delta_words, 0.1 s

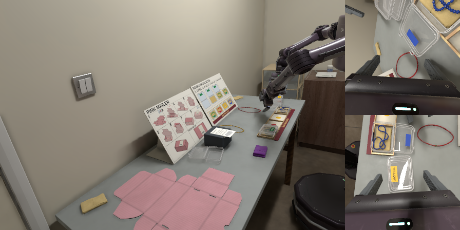R 735 491 1564, -32 86 -39, -87 -10 48, 102. L 578 531 1425, 3 62 78, -3 78 -62, 110. Base. Camera 605, -4 36 93, 99 11 0

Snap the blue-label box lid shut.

R right 0 L right 5 down 14 away 6 tipaway 0 B500500500
